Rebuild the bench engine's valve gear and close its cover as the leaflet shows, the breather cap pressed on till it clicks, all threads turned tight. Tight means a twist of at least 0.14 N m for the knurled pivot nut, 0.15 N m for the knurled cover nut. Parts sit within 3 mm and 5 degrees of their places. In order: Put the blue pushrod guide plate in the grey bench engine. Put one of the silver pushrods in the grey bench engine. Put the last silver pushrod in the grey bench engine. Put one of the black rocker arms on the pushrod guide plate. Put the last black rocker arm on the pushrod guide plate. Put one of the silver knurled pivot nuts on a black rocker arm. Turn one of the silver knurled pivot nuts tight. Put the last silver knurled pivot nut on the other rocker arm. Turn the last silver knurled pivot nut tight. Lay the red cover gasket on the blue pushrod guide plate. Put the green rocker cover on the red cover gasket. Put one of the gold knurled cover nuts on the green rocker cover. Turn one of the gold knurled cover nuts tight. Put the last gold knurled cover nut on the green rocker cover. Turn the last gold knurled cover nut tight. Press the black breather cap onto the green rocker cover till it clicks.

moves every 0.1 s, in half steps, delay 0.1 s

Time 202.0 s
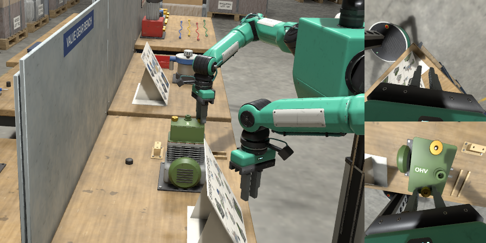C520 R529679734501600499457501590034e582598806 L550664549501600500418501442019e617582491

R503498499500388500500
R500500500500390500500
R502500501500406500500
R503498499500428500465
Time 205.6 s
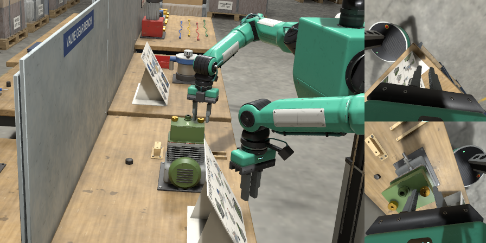C520 R529678734500600499594499467039e582598806 L550664549501600500418501442019e617582491

R494452503
R480438507
R452450518501498498503
R417476530
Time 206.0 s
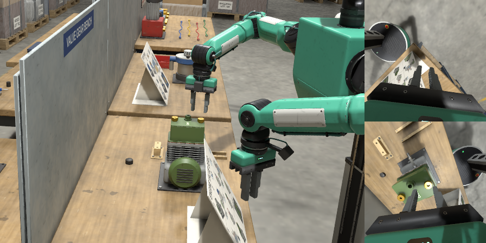C520 R525668735500600499595499468039e583596807 L550664549501600500418501442019e617582491

R392494539500496500503
R385500542500496500500
R385500542500496500500
R387498543502496501500
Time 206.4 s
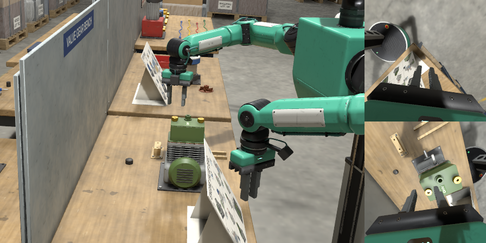C520 R501666743502600498595498470044e574603803 L550664549501600500418501442019e617582491

R391508540502496501504
R397524537501494503500e437530461
R417554530e448532463
R446588522503496502500
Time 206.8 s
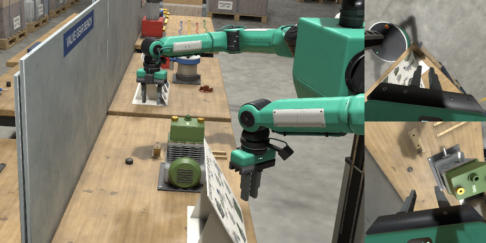C520 R477670751502600498596498474048e561611795 L550664549501600500418501442019e617582491

R466612515503494502503
R469618514501494503500
R470620512501496503500
R468620511502496501500
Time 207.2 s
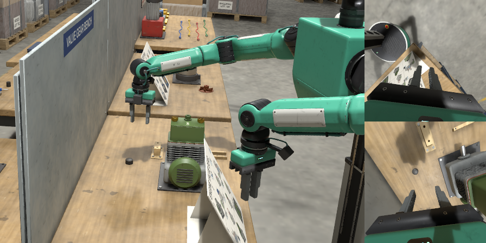C520 R468695755502600498597498477051e554620788 L550664549501600500418501442019e617582491

R470614512502494501503
R472608512
R478590510502496504500
R485564505
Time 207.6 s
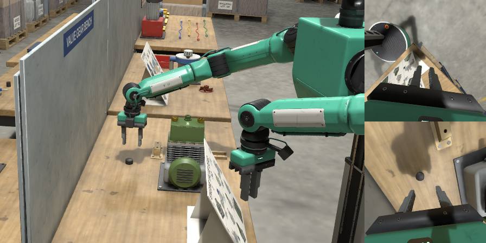C520 R461719757502600498598498480054e547632777 L550664549501600500418501442019e617582491

R494536503502498501500
hold
R502500501
hold
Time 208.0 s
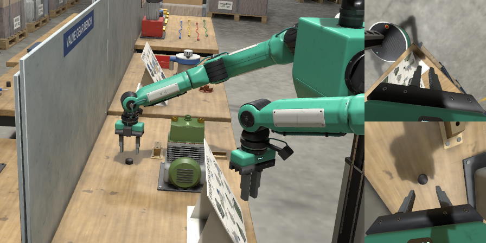C520 R459726758501600499598498481054e544636771 L550664549501600500418501442019e617582491

hold
R502514513
R503530523
R502538520
R502538513
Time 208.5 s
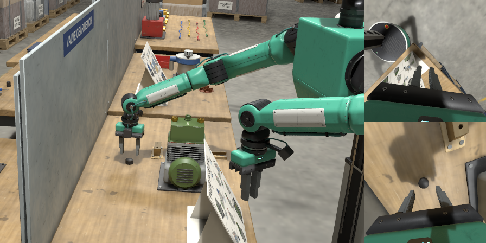C520 R459730760501600499598499481054e544638769 L550664549501600500418501442019e617582491

R503534506
R503530502
R502516501
hold
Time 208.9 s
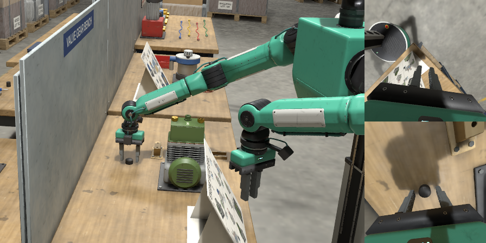C520 R459738762501600499598498481054e542642764 L550664549501600500418501442019e617582491

hold
R504498500
R503498499500500500460
R503498499500500500460
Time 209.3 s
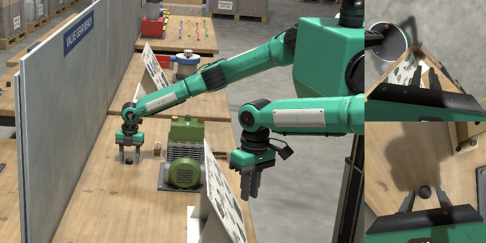C520 R459739762501600499598499481054e542642764 L550664549501600500418501442019e617582491

R503498499500500500460
R502498501500500500469
R503494499
R504474498
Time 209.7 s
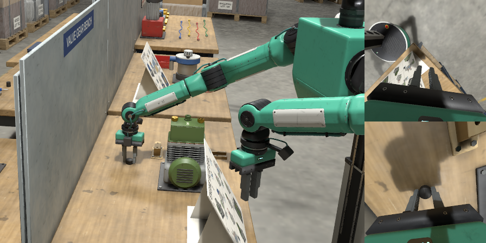C520 R459739762501600499598499481030e542642763 L550664549501600500418501442019e617582491

R508450498
R522418490
R538392483
R546378481500502500500
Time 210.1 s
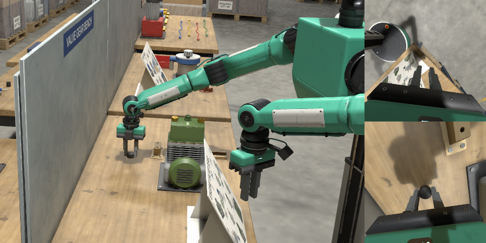C520 R461728761501600499598499481030e546637772 L550664549501600500418501442019e617582491

R550374478498502499500
R548374477
R546372476
R546372476498502499500
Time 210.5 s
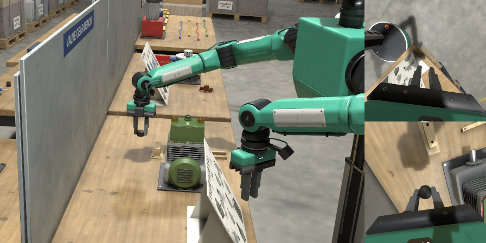C520 R471701757500600500598500480030e556623788 L550664549501600500418501442019e617582491

R548372477
R551374476
R557384473
R582434460
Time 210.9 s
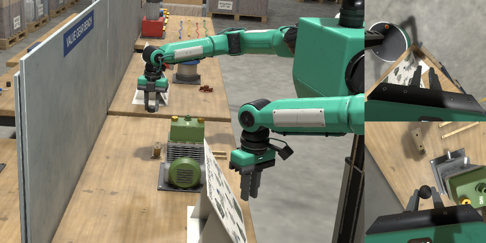C520 R482674752500600499598500480030e564612796 L550664549501600500418501442019e617582491

R607484447498502499500
R617510443
R611516449
R586516460
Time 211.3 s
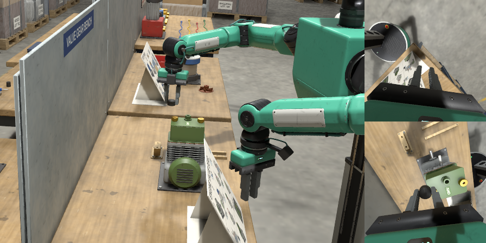C520 R503666742500600500598500479030e574604803 L550664549501600500418501442019e617582491

R556510472
R527504486
hold
hold
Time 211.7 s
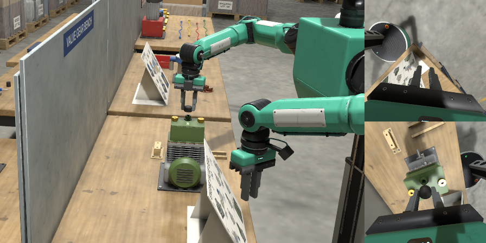C520 R516669736501600499598499479030e578601805 L550664549501600500418501442019e617582491

hold
R505510512
R506520522
R505524519
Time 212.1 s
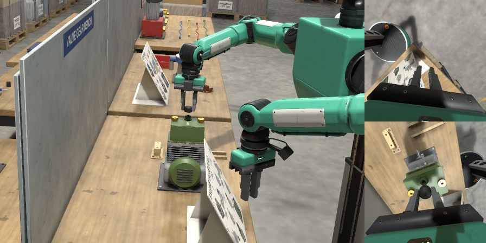C520 R516670737501600499598499479030e579601805 L550664549501600500418501442019e617582491

R505524512
R503522506
R502520501
R503518499
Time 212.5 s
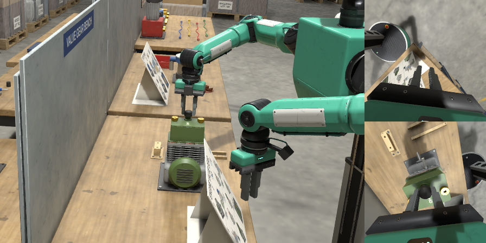C520 R517675740501600499598499479030e580600805 L550664549501600500418501442019e617582491

R503512499
R504510500
R504514500
R504514500
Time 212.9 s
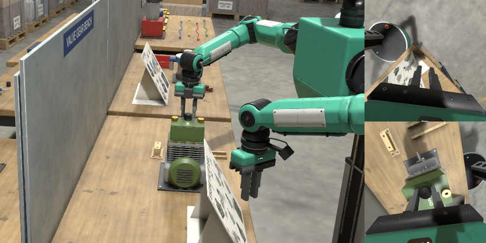C520 R516678740501600499598499479030e580601805 L550664549501600500418501442019e617582491

hold
hold
R504508500
R504504500
R504498500
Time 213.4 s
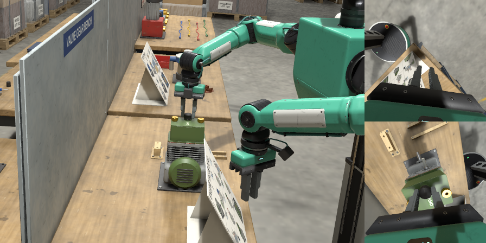C520 R516678740501600499598499479030e579601805 L550664549501600500418501442019e617582491

R504494500
R504492500
hold
hold
R504492500500500500515
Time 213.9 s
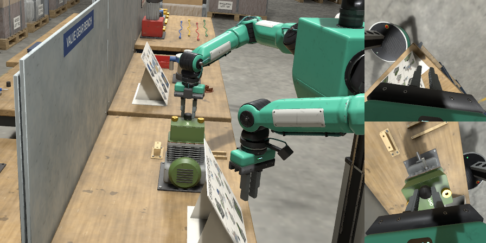C520 R516678740501600499598499479030e580601805 L550664549501600500418501442019e617582491

hold
hold
R501498498
R500488500
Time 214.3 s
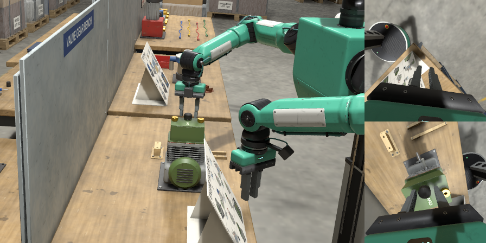C520 R517677740501600499598499479045e580600805 L550664549501600500418501442019e617582491

R500466500
R489450519499500502509
R470446555
R453448584500500500511
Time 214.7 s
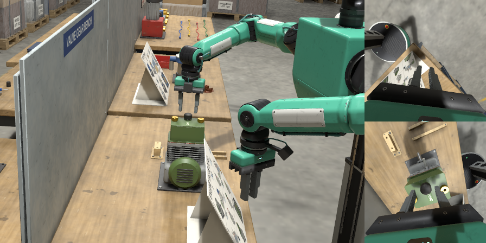C520 R515671742501600499598499479054e581598806 L550664549501600500418501442019e617582491

R441452600
R439458604501500498510
R441458600
R452464583500500500505
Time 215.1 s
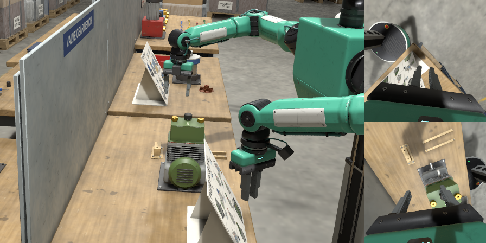C520 R503660762501600499598498479075e584595807 L550664549501600500418501442019e617582491

R468474558
R484484532
R494492510
R500498500
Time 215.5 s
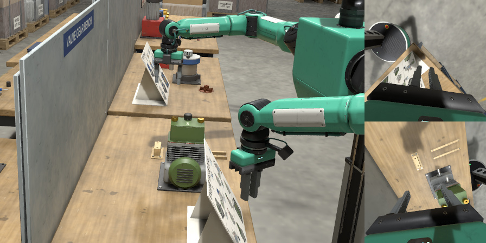C520 R494655776501600498598498479080e582595806 L550664549501600500418501442019e617582491

R503498499502500501500
hold
hold
hold
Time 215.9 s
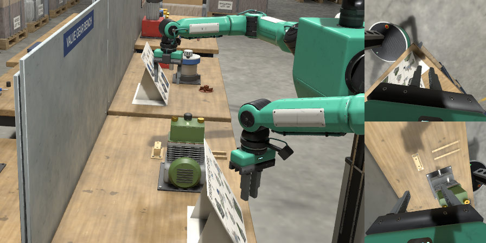C520 R494654776501600499598499479080e582596806 L550664549501600500418501442019e617582491

hold
hold
hold
hold
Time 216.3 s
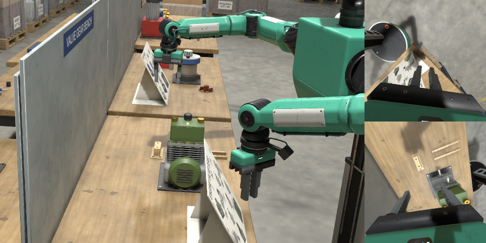C520 R494654776501600499598499479080e582596806 L550664549501600500418501442019e617582491

hold
hold
hold
hold
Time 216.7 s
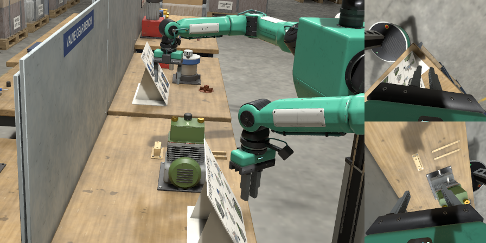C520 R494654776501600499598499479080e582596806 L550664549501600500418501442019e617582491

done
